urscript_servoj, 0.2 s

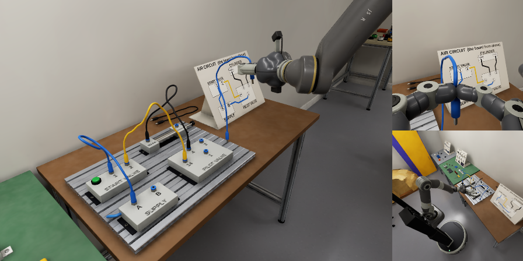R joints 37 18 34 137 72 -80 85, 598 -238 348, 65 -73 -18, -75 -67 0, 0, tips 0 -13 158, 30 95 176, 0 7 161, -30 95 176. Torso joints 780. Base. Camera 445 615 590, 33 -80 -50, -92 -38 -1
servoj([0.6465, 0.3201, 0.5904, 2.3890, 1.2569, -1.3925, 1.4808])
rq_move(255)
set_thumb([0.000, -0.013, 0.158])
set_index([0.030, 0.095, 0.176])
set_middle([0.000, 0.007, 0.161])
set_ring([-0.030, 0.095, 0.176])
set_torso([0.780])
set_base([0.000, 0.000, 0.0000])

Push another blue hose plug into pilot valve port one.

servoj([0.5545, 0.4765, 0.5602, 2.3593, 1.2902, -1.5903, 1.6063])
set_thumb([0.000, 0.001, 0.149])
set_middle([0.000, -0.017, 0.144])
set_base([0.000, 0.000, 0.0001])
